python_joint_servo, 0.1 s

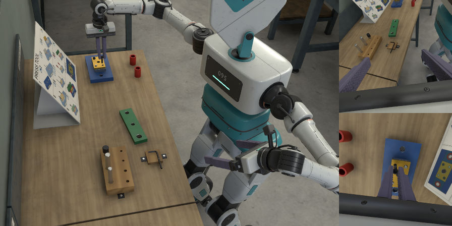R joints 81 92 -71 85 -91 101 -80, 348 -610 103, 0 0 -100, 95 -30 0, 12. L joints 30 78 3 105 -43 93 -54, 361 278 280, 9 -82 -57, -100 -5 -7, 128. Torso joints 326. Base. Camera 1033 856 1220, -45 -59 -68, -83 56 6
right.servo_j([1.419, 1.607, -1.231, 1.479, -1.587, 1.758, -1.391])
right.gripper.move(0.012)
left.servo_j([0.523, 1.363, 0.055, 1.841, -0.750, 1.625, -0.940])
left.gripper.move(0.128)
torso.move(0.326)
base.move(0.000, 0.000, 0.000)

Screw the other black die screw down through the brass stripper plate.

right.servo_j([1.410, 1.612, -1.239, 1.487, -1.583, 1.741, -1.387])
right.gripper.move(0.000)
